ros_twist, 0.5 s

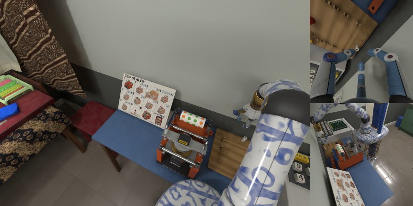R 604 -166 973, 10 -7 -99, 99 -11 11, 36, tips 0 -26 147, 22 13 147, -23 13 147. Base. Camera 16 176 1605, 66 21 -72, 31 -95 0

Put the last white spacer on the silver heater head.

twist: {linear: {x: 0.025, y: -0.142, z: -0.181}, angular: {x: -0.02, y: -0.01, z: -0.07}}
gripper: {position: 0.036}
thumb: {thumb_x: 0.000, thumb_y: 0.000, thumb_z: 0.000}
index: {index_x: 0.000, index_y: 0.000, index_z: 0.000}
middle: {middle_x: 0.000, middle_y: 0.000, middle_z: 0.000}
cmd_vel: {linear: {x: 0.000, y: 0.000}, angular: {z: 0.000}}
